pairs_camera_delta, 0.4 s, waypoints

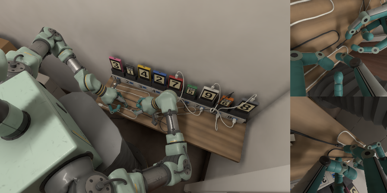R -34 71 951, -57 24 79, -78 -46 -43, 31, tips 0 28 102, 19 11 147, -18 10 146. L -108 51 955, 69 49 53, 67 -17 -72, 10, tips 0 0 146, 16 -10 108, -17 -10 109. Base. Camera 1705, -5 -48 -88

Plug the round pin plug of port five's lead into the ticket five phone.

R: position x=+14 y=+13 z=+12 rotation rx=+0.0 ry=+0.2 rz=+0.3 grip=-1 thumb thumb_x=+0 thumb_y=+0 thumb_z=-1 index index_x=+0 index_y=+0 index_z=+0 middle middle_x=+0 middle_y=+0 middle_z=+0 | L: position x=+17 y=+13 z=+14 grip=+1 thumb thumb_x=+0 thumb_y=-1 thumb_z=+0 index index_x=+0 index_y=+0 index_z=+1 middle middle_x=+0 middle_y=+0 middle_z=+0 | base forward=+0 left=+0 turn_left=+0.0
